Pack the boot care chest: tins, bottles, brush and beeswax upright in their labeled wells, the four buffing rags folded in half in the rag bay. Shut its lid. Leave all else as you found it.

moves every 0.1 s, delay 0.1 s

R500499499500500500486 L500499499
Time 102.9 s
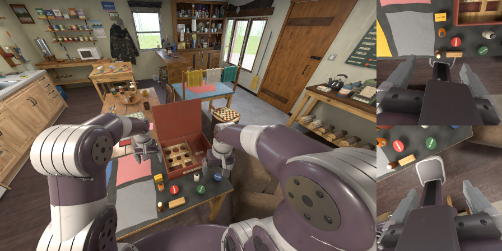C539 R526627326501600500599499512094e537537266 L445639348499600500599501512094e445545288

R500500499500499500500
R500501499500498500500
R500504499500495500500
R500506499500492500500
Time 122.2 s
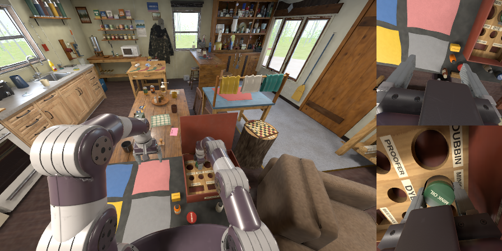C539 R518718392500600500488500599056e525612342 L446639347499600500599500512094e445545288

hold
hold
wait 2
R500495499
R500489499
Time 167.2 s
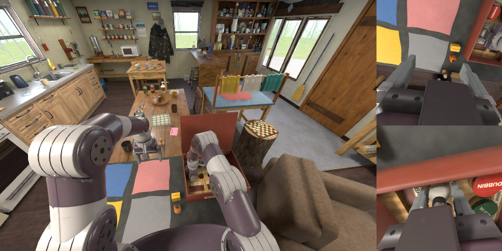C539 R504714368500600500488500599054e513594336 L446638348500600500599500512094e445545287

R500499499
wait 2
R500496499
R500491499
R500483499
R500475499
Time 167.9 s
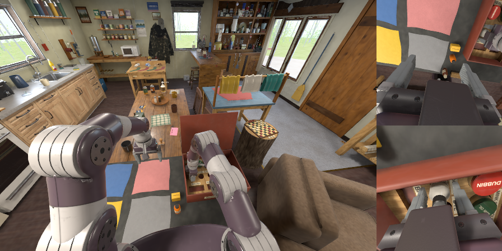C539 R503711367500600500488500599054e513591335 L446638348499600500599500512094e445545287

R500466499499500501500
R499459498
R496459490
R492465481
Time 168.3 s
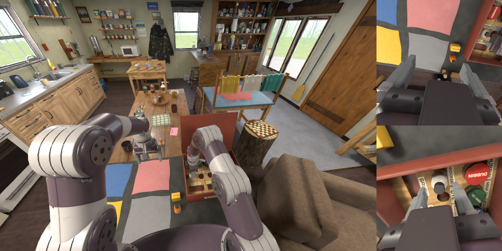C539 R503697367499600500488500599054e514578330 L446638347500600500599500512094e445545287

R486477471
R482489464
R481497460
R481499459
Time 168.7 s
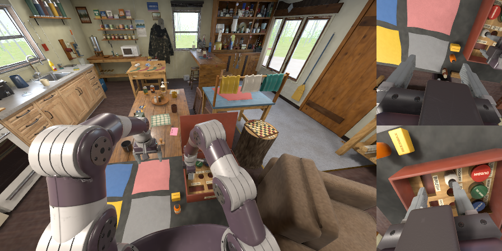C539 R497689355500600500488500599054e509570322 L446638348499600500599501512094e445545288

R481500459
R481500459
R481500459
R481500460
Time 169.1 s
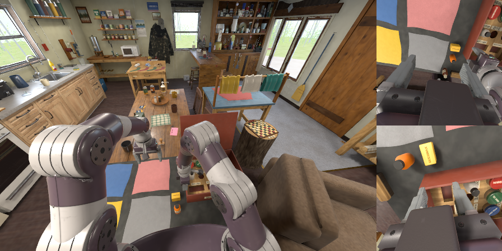C539 R488689338500600500488500599054e502567314 L446638348499600500599501512094e445545288

R481502460
R483506462
R488512470
R493517479
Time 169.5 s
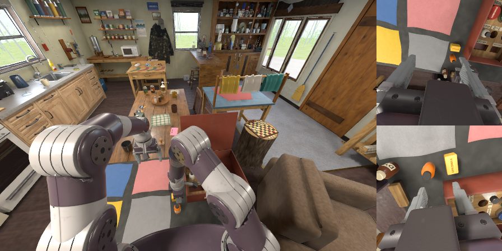C539 R480691323500600500488500599054e494567307 L446638348499600500599500512094e445545288

R497515488
R499509494
R500504497500500500500
R500501498
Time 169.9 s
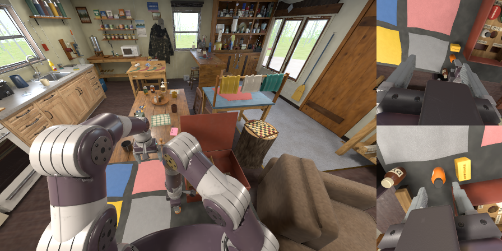C539 R479696318500600499488501599054e490571307 L446638348500600500599500512094e445545288

hold
hold
R501501499
R501504499
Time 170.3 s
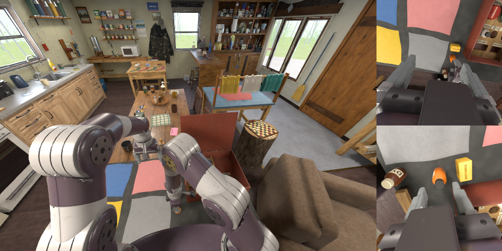C539 R479696318500600500488500599054e490571307 L446638348500600500599500512094e445545288

R501509499
R502513499
R502518500
R502522500501500500500
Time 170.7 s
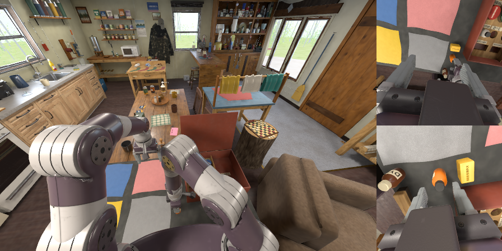C539 R479701318500600499488500599054e488576309 L446638348500600500599500512094e445545288

R502525499e488523511 Le500501500
R502524499e489523510
R502520499e493520508
R502515499
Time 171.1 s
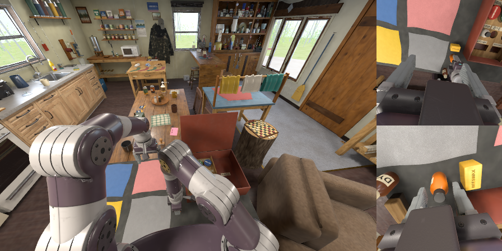C539 R479712318500600500488500599054e484586313 L446638348500600500599500512094e445545288

R502510499
R501506499
hold
hold
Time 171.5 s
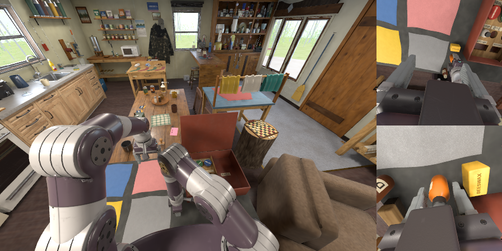C539 R480716318500600500488500599054e483589314 L446638348500600500599500512094e445545288

hold
R501499500500500500496
hold
R500499499500500500496
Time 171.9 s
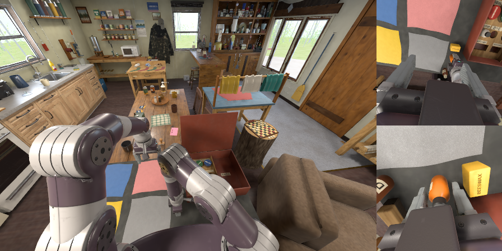C539 R480716318500600500488500599050e483589314 L446638348500600500599500512094e445545288

R500499499500500500496
R500499499500500500496
R501500499500500500496
R501500499500500500496
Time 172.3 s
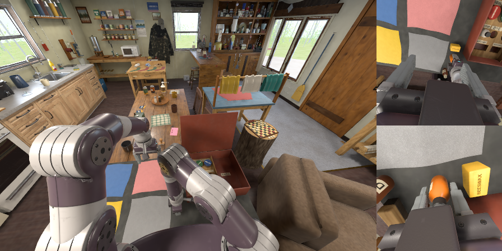C539 R480716318500600500488500599042e483589314 L446638348500600500599500512094e445545288

R501499500500500500496
R501499500500500500496
R501499499500500500496
hold
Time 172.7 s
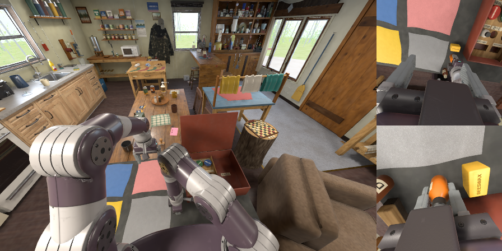C539 R480716318500600500488500599037e483589314 L446638348500600500599500512094e445545288

R500500499500500500496
hold
hold
hold
